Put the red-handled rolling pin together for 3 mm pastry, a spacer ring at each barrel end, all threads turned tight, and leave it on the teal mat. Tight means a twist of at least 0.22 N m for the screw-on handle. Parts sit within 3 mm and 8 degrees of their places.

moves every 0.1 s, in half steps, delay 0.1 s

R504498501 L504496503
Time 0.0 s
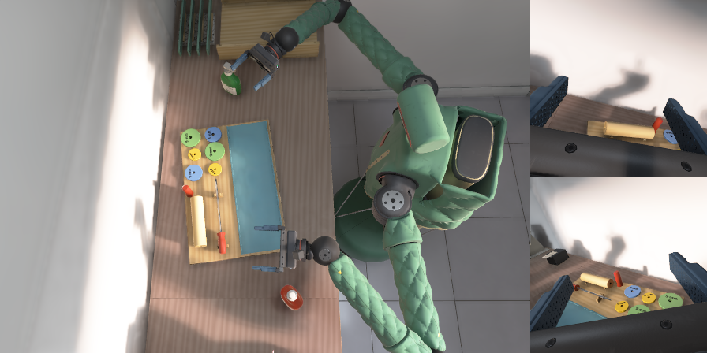C570 R459815458427507432431501573110e560876585 L470818308400507506505490599110e608856221

R504494503 L504494503
R504488503e496494497 L504488501e490492498
R504480503e496486497 L504480501e490482498
R504472501e496478497 L504472501e490472500
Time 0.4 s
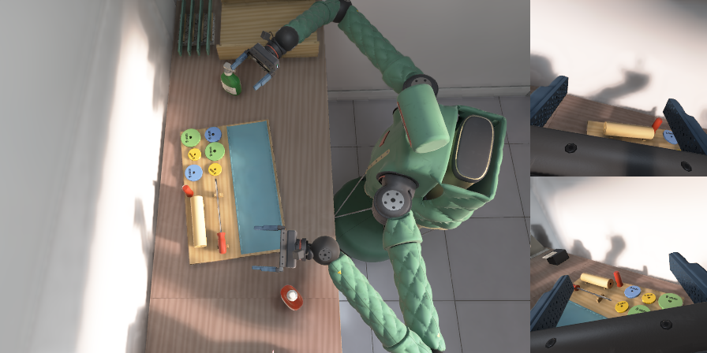C570 R459814458427507432431501573110e560875585 L470817308400507506505490599110e608856221

R504466501e496470497 L504464503e488464500
R504458503e496464497 L504458503e488460500
R504448503e493458495 L504448503e486458498
R504450501e493460495 L504450501e486460498
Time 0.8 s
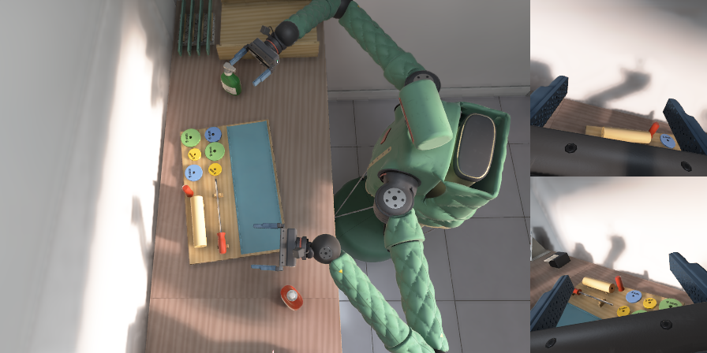C570 R459807458427507432431501573110e560868585 L470810308400507506505490599110e608849221

R504448501e493456495 L504446501e486454498
R504450501e496456497 L504448501e488452498
R504452503e496456497 L504448501e488452500
R504456503e496460497 L504454503e488458498
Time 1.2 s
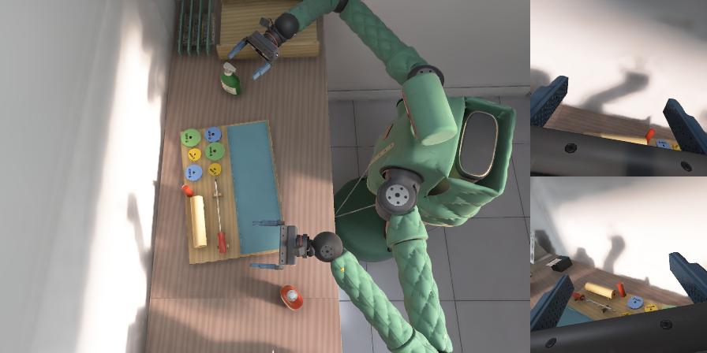C570 R459796458428507432431501573110e560859584 L470799308400507506505490599110e608840221

R504460503e496464497 L504460503e488460498
R504452501e494460497 L504452503e488454498
R504450501e494456497 L504450501e490452498
R504450501e496456497 L504450501e488452500
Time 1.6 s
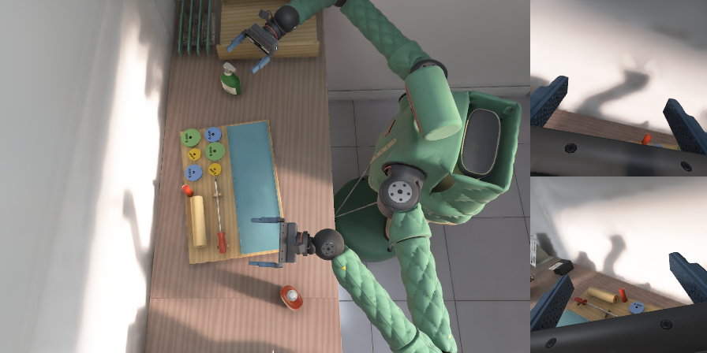C570 R459787458428507431431501573110e560850584 L470790308400507506505490599110e608831221

R504454503e496458497 L504452501e488454500
R504458503e496462497 L504456503e488458498
R504458503e496462497 L504456503e488458498
R504454501e494460497 L504454503e488456498
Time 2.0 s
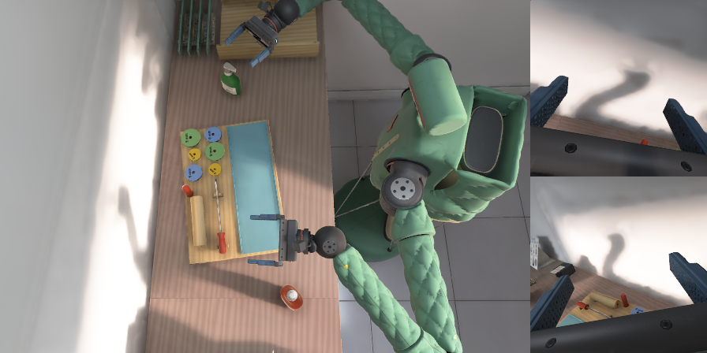C570 R459778458427507432431501573110e560840584 L470781308400507506505490599110e608822221

R504454501e494460497 L504454501e488456498
R506450501e494458497 L504450501e488454498
R506452503e496458497 L506450501e488454500
R504454503e494460497 L506452503e488456498
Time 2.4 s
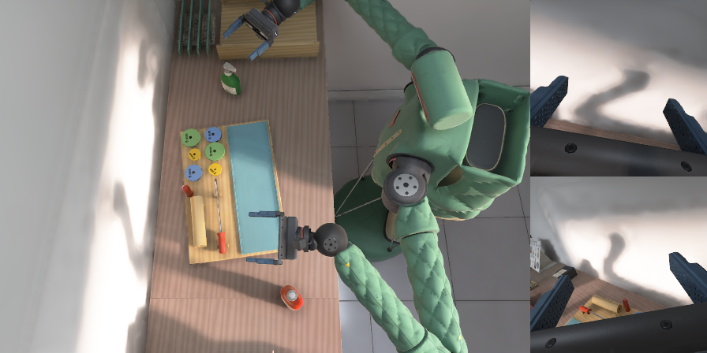C570 R459770458427507432431501573110e560831584 L470773308400507506505490599110e608812221

R504458503e494464497 L504458503e486460498
R504456503e494462497 L504456503e486456498
R504450503e496456497 L504450501e488452498
R504450501e494454497 L504448501e488452498
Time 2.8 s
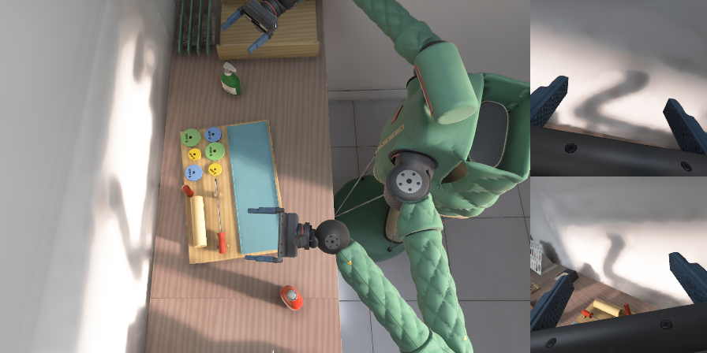C570 R459760458427507432431501573110e560822584 L470763308400507506505490599110e608804221

R506448501e494454497 L504448501e486452500
R506458501e494462497 L506456503e486458500
R504460503e494468497 L506460503e484464499
R504462503e494468497 L504460503e486464498
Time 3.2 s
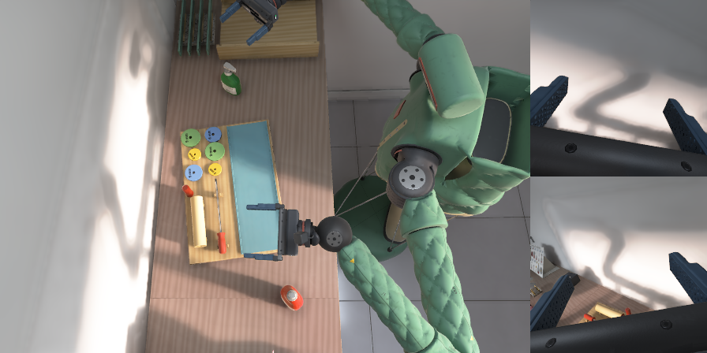C570 R459751458427507432431501573110e560813584 L470754308400507506505490599110e608794221

R504460503e494466497 L502460500e486462498
R504458501e496462497 L504458501e488458498
R506456501e496460497 L506456503e490454498
R506460501e496464497 L506460503e490456498
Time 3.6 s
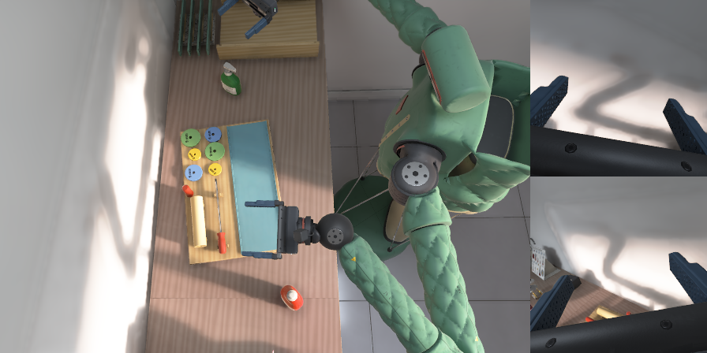C570 R459743458428507432431501573110e560805584 L469746308400507506505490599110e608787221

R506470503e498472498 L506468503e490462498
R504476503e496480497 L504476503e488474498
Re496488497 L504486501
R502492502
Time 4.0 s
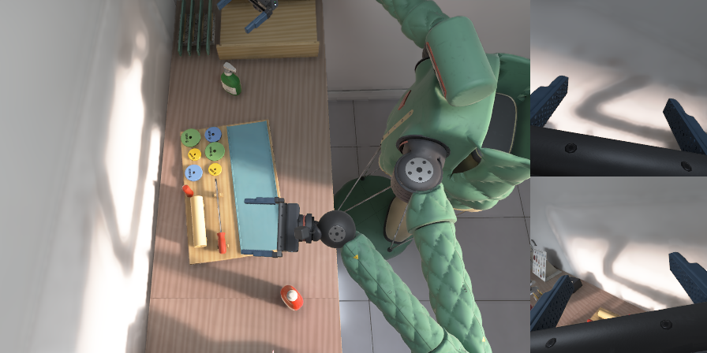C570 R459738458427507432431501573110e561798585 L470740308400507506505490599110e609779221

hold
hold
L506494503
hold
B500499502
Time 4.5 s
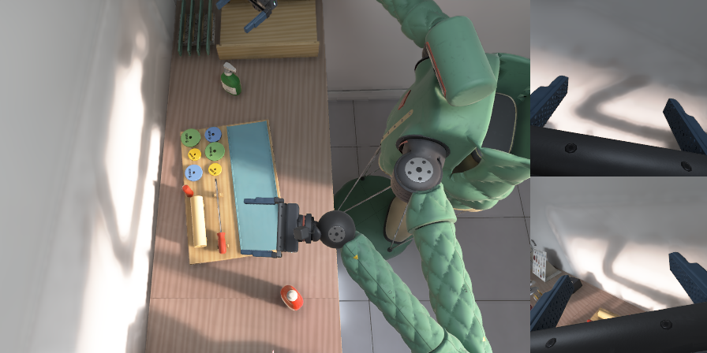C570 R459737458427507432431501573110e561797585 L470740308400507506505490599110e609778221

B498494510
B495488522
B493480535
B491474547
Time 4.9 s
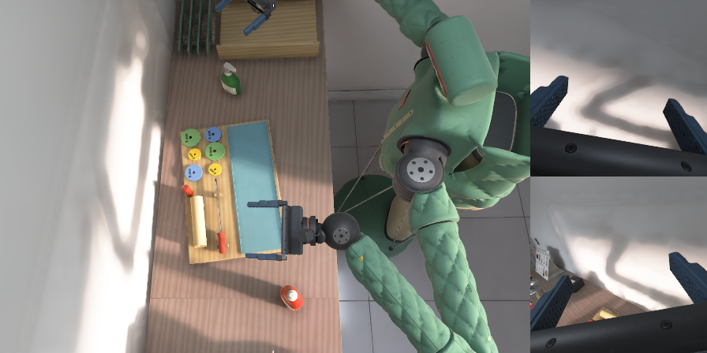C570 R458737455430508429429501571110e557797585 L474740305400508503502490599110e616778222

B489468557
B488463566
B487459573
B487456578
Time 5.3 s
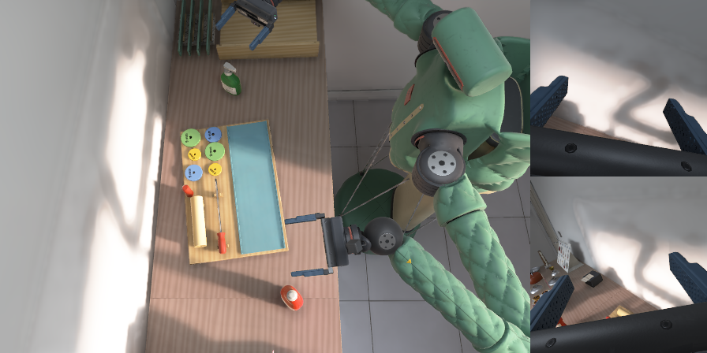C570 R462737439442507419419501559110e538797583 L501740293401507487487490599110e653778233

B486454581
B486455580
B486457578
B487459573
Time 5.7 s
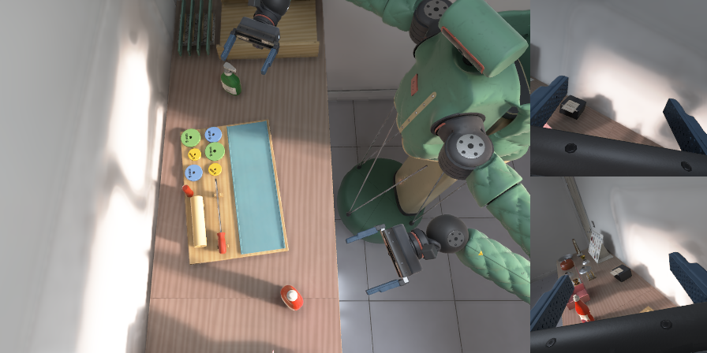C570 R469737416462507408408501538110e510797573 L540740283407507465464490593110e702778259

B488462567
B489467559
B491473550
R501498501 B493479538
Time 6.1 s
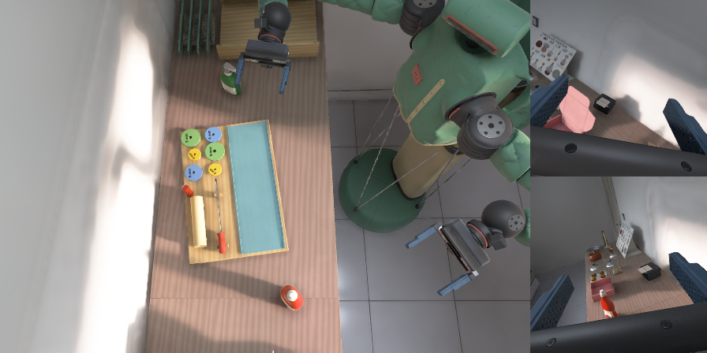C570 R480737398480507402402501520110e489797559 L575740282415507447447490584110e739778290

B495486524
B497493512
hold
hold
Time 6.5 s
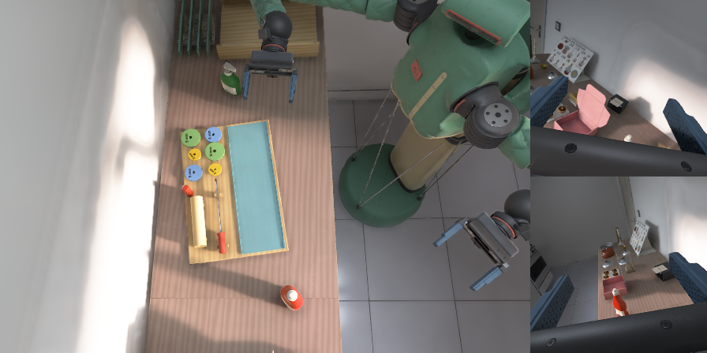C570 R485737391488507401401501512110e482797553 L589740283420507441440490580110e752778305

hold
hold
hold
hold
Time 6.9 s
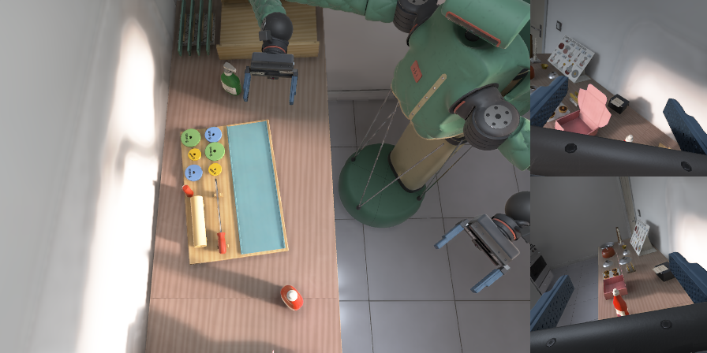C570 R485737390488507401401501512110e482797553 L590740282420507441440490580110e753778305

hold
hold
hold
hold
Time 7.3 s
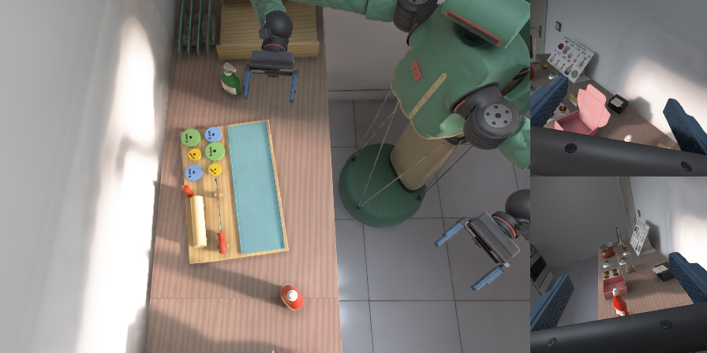C570 R485737392488507401401501512110e482797554 L590740283420507441440490580110e752778305

E495501
E474504
E442510
E411515
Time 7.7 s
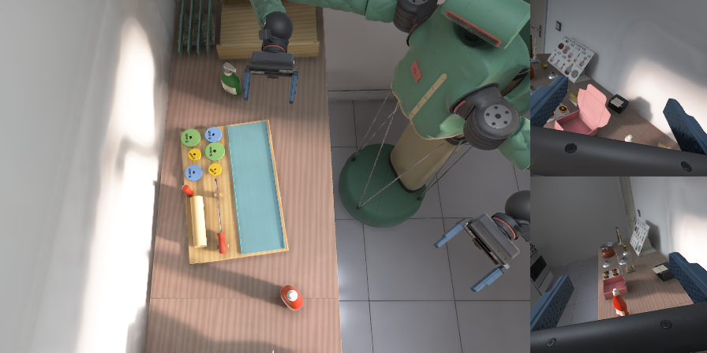C570 R485737391488507401401501512110e482797553 L590740283420507441440490580110e752778305

E396517
E401516
E427512
hold
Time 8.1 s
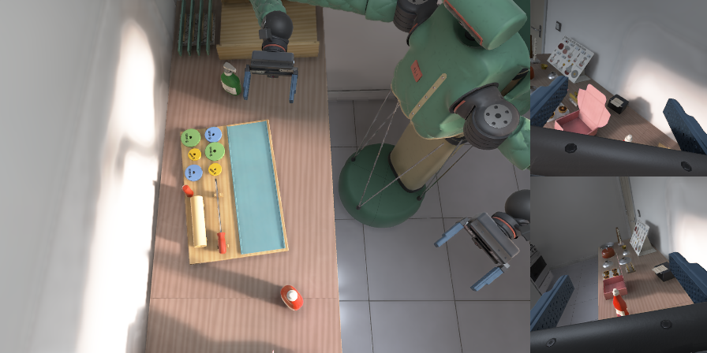C570 R485737391488507401401501512110e482797553 L590740283420507441440490580110e752778305

hold
hold
hold
hold
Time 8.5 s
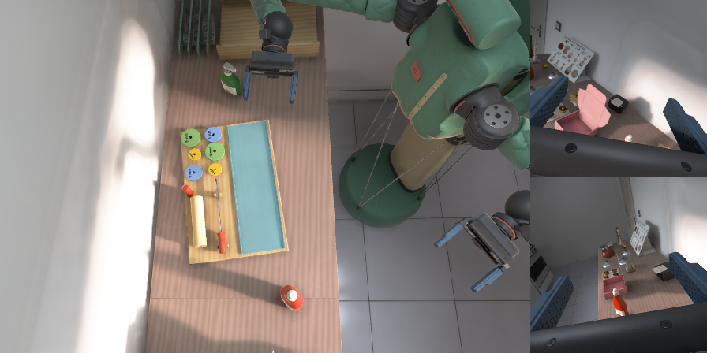C570 R485737391488507401401501512110e482797553 L590740283420507441440490580110e752778305

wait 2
L501496504
L499494504
L495490503497502503500
L490484499494504504500
